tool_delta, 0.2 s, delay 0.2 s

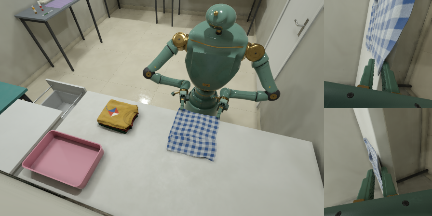R 112 949 749, -16 22 -96, 9 97 20, 15. L 355 950 672, -43 21 -88, 7 98 20, 16. Base. Camera 964, -3 78 63, 100 3 0

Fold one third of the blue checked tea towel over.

R500505499500500500491 L500505499500500500491 B500500500
